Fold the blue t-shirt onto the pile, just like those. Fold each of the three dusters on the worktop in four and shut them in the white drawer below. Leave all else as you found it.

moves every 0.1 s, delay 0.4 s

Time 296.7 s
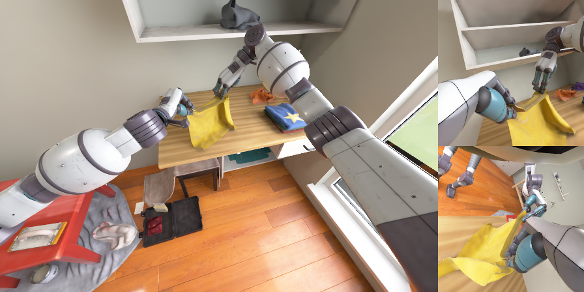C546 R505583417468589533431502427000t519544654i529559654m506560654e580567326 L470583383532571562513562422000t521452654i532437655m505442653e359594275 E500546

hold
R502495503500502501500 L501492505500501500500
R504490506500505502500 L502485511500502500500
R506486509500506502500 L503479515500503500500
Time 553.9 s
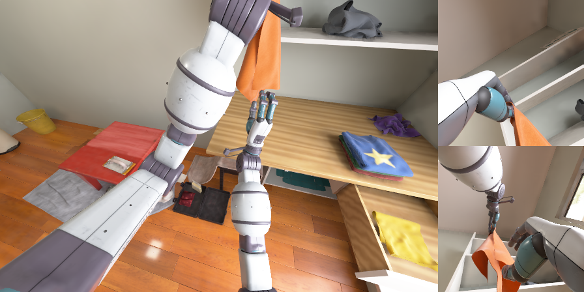C546 R538567375509449585525418448050t522523653i530593655m506593655e529653237 L535492391534526590491597476000t524450654i525432655m506444652e454599317 E500546

R501490508e510498511
R501490506e509499509
R501489504e508499508
R500488503e508498507
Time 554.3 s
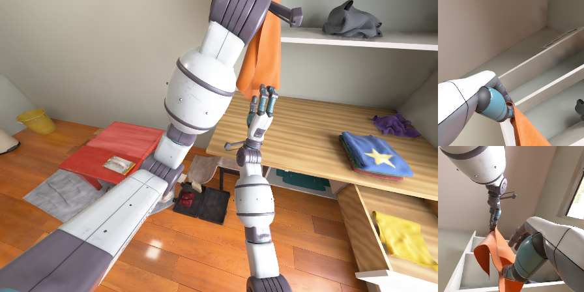C546 R539565381509449585525418448050t522523653i530593655m506593655e537653243 L535492391534526590491597476000t524450654i525432655m506444652e454599317 E500546

R500488502e508498506
R500490501e507499505
R500494500e505500503
R500498500
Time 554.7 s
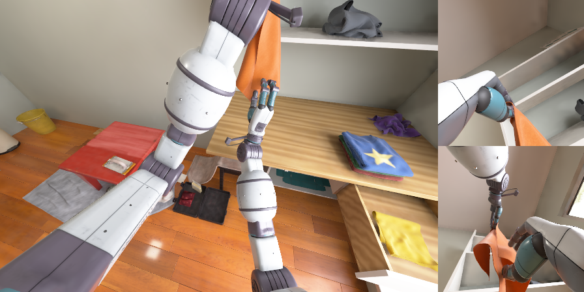C546 R540561384509449586525418449050t522523653i530593655m506593655e541652247 L535492391534526590491597476000t524450654i525432655m506444652e454599317 E500546

hold
hold
hold
hold
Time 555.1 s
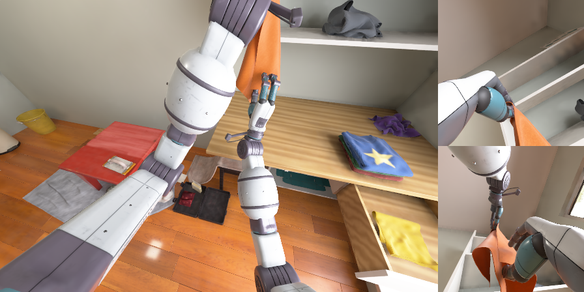C546 R540557384509449586525418449050t522523653i530593655m506593655e543652249 L535492391534526590491597476000t524450654i525432655m506444652e454599317 E500546

Rt500501500i500498500m500499500
Rt500505500i500495500m500495500
Ri500494500m500494500e506500501
Rt500505500i500494500m500494500
Rt500504500i500494500m500494500
Rt500504500i500494500m500494500
R499500500t500504500i500494500m500494500
Rt500504500i500494500m500494500
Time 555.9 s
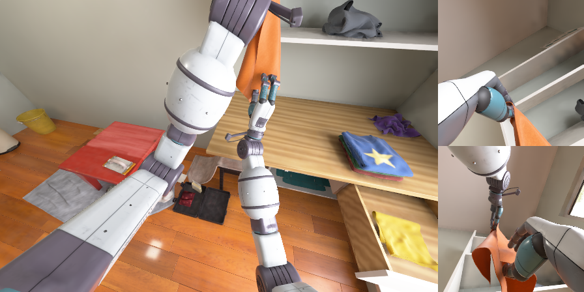C546 R540557384509449586525418449040t522527653i530587655m506588655e544652250 L535492391534526590491597476000t524450654i525432655m506444652e454599317 E500546

Rt500505500i500494500m500494500
Rt499505500i500493500m500494500
Rt499505500i500493500m500494500
Rt500505500i500493500m500494500
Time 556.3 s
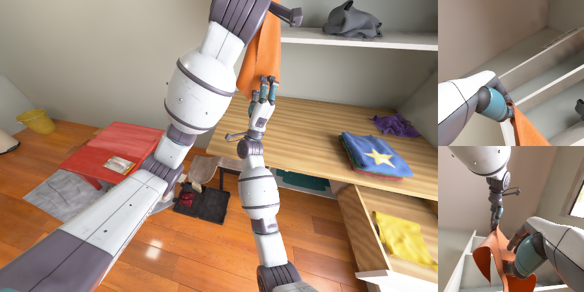C546 R539557384509449586525418449028t522532653i530580655m506581655e545652250 L535492391534526590491597476000t524450654i525432655m506444652e454599317 E500546

Rt500505500i500493500m500494500
Rt500505500i500493500m500494500
Rt500505500i500492499m500494500
Rt500506500m500494500
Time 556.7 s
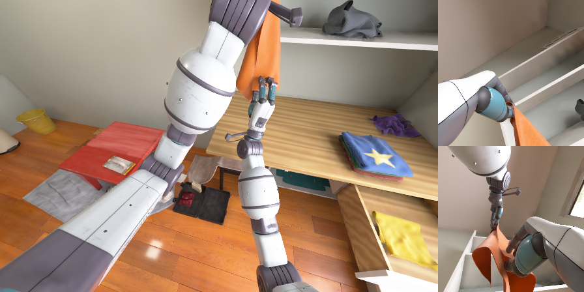C546 R539557384509449586525418449014t521538653i530571655m506573655e545652250 L535492391534526590491597476000t524450654i525432655m506444652e454599317 E500546

Rt500506500m500494499
Rt500506499
Rt500508499
Rt500505499i499495499
